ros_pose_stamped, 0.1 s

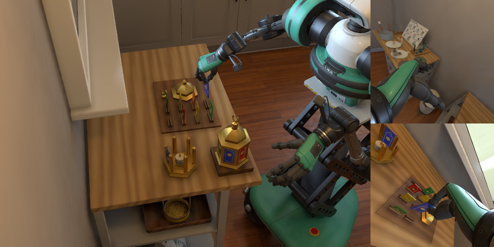R 373 -383 204, -7 -24 -97, 95 -32 1, 0, tips 14 38 124, 23 50 125, 6 53 124, -10 41 58, -21 40 52. L 533 217 392, 59 -56 -58, -70 -71 -3, 96, tips 15 12 123, 21 -106 124, 4 -106 125, -13 -107 122, -28 -104 102. Base. Camera 1137 772 1298, -36 -62 -70, -86 50 -1
right_pose: {position: {x: 0.3728, y: -0.3834, z: 0.2039}, orientation: {x: 0.805, y: 0.579, z: -0.099, w: 0.080}}
right_gripper: {position: 0.0000}
right_thumb: {thumb_x: 0.0141, thumb_y: 0.0377, thumb_z: 0.1242}
right_index: {index_x: 0.0233, index_y: 0.0497, index_z: 0.1255}
right_middle: {middle_x: 0.0065, middle_y: 0.0530, middle_z: 0.1243}
right_ring: {ring_x: -0.0095, ring_y: 0.0407, ring_z: 0.0577}
right_little: {little_x: -0.0214, little_y: 0.0405, little_z: 0.0525}
left_pose: {position: {x: 0.5334, y: 0.2167, z: 0.3917}, orientation: {x: 0.819, y: -0.344, z: 0.429, w: 0.163}}
left_gripper: {position: 0.0960}
left_thumb: {thumb_x: 0.0151, thumb_y: 0.0120, thumb_z: 0.1231}
left_index: {index_x: 0.0211, index_y: -0.1056, index_z: 0.1242}
left_middle: {middle_x: 0.0040, middle_y: -0.1062, middle_z: 0.1253}
left_ring: {ring_x: -0.0126, ring_y: -0.1069, ring_z: 0.1215}
left_little: {little_x: -0.0281, little_y: -0.1044, little_z: 0.1022}
base: {forward: 0.0000, left: 0.0000, turn_left: 0.000}

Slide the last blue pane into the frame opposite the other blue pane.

right_pose: {position: {x: 0.4077, y: -0.3460, z: 0.2300}, orientation: {x: 0.793, y: 0.591, z: -0.111, w: 0.096}}
right_thumb: {thumb_x: 0.0159, thumb_y: 0.0487, thumb_z: 0.1204}
right_index: {index_x: 0.0232, index_y: 0.0487, index_z: 0.1234}
right_middle: {middle_x: 0.0061, middle_y: 0.0496, middle_z: 0.1227}
right_ring: {ring_x: -0.0105, ring_y: 0.0415, ring_z: 0.0568}
right_little: {little_x: -0.0212, little_y: 0.0409, little_z: 0.0515}
left_pose: {position: {x: 0.5337, y: 0.2169, z: 0.3917}, orientation: {x: 0.819, y: -0.344, z: 0.429, w: 0.163}}
